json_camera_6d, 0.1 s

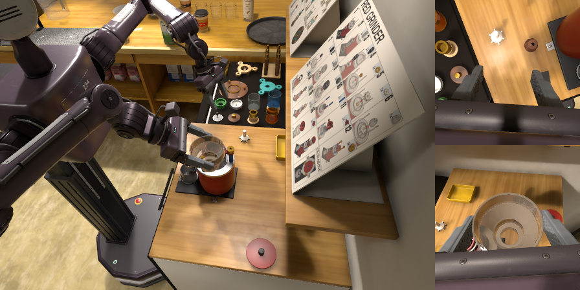R -26 13 702, 83 33 44, 5 75 -66, 90. L 8 -167 1010, 38 75 55, -56 66 -51, 67. Base. Camera 856, -7 -65 -76
{"right": {"position": [-0.026, 0.013, 0.702], "rotation": [0.550, -0.569, -0.612, 0.050, 0.753, -0.656], "gripper": 0.090}, "left": {"position": [0.008, -0.167, 1.010], "rotation": [0.739, 0.116, -0.663, -0.558, 0.657, -0.507], "gripper": 0.067}, "base": [0.000, 0.000, 0.000]}

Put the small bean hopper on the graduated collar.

{"right": {"position": [-0.033, -0.029, 0.727], "rotation": [0.551, -0.564, -0.615, 0.041, 0.754, -0.655], "gripper": 0.080}, "left": {"position": [0.008, -0.167, 1.010], "rotation": [0.740, 0.115, -0.663, -0.558, 0.656, -0.508], "gripper": 0.067}, "base": [0.000, 0.000, 0.000]}
